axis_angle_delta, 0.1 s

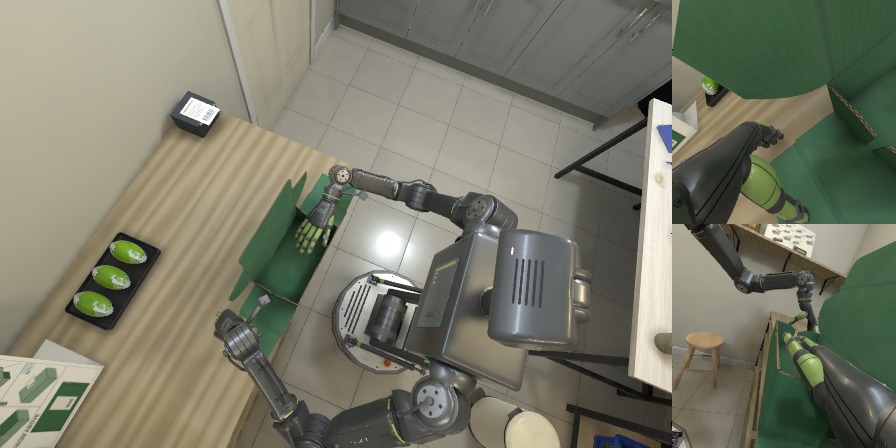R 415 -85 879, -23 49 -84, 28 86 43, 30, tips 56 103 75, 27 143 97, 4 153 102, -18 144 98, -40 123 85. L 528 254 893, -24 2 -97, -97 10 24, 96, tips 15 12 123, 21 -106 124, 4 -106 125, -13 -107 121, -28 -104 102. Base. Camera 348 190 1885, 5 -32 -94, -92 -39 9

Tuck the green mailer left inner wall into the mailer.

right position: 0.0 -0.1 -1.0; rotation: 0.29 0.96 -0.03 3.3; gripper: 3.0; thumb: 0.0 0.0 -0.1; index: 0.0 0.0 0.0; middle: 0.1 0.1 -0.1; ring: 0.0 0.0 0.0; little: 0.0 0.0 0.0
left position: 0.1 -0.1 -2.5; rotation: 0.50 -0.86 -0.11 0.5; thumb: 0.0 0.0 0.0; index: 0.0 -0.1 0.0; middle: 0.0 0.0 0.0; ring: 0.0 0.0 0.0; little: 0.1 -0.1 -0.1
base: 0.0 0.0 0.0
